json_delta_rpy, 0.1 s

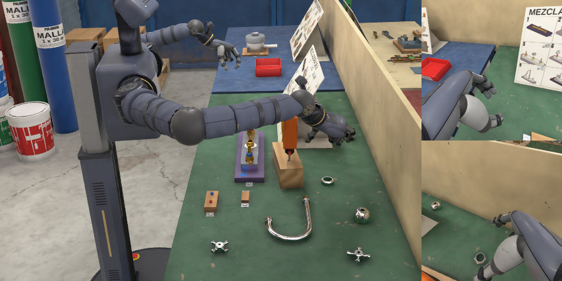R 637 -293 171, 0 50 -87, 100 0 0, 96, tips 15 -12 123, 23 105 124, 7 106 126, -10 40 66, -21 39 59. L 403 458 173, 24 -44 -87, -88 -48 0, 38, tips 15 -21 124, 23 -74 125, 6 -73 126, -10 -41 66, -21 -39 60. Base. Camera 281 -1641 838, 1 90 -43, 100 -3 -6

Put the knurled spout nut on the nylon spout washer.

{"right": {"position": {"x": 1.4, "y": 1.1, "z": -5.5}, "rotation": {"roll": -1.5, "pitch": -0.4, "yaw": 3.5}, "grip": 0.84, "thumb": {"thumb_x": 0.0, "thumb_y": 6.3, "thumb_z": 0.1}, "index": {"index_x": 0.0, "index_y": -5.0, "index_z": 0.0}, "middle": {"middle_x": 0.0, "middle_y": -4.9, "middle_z": 0.3}}}
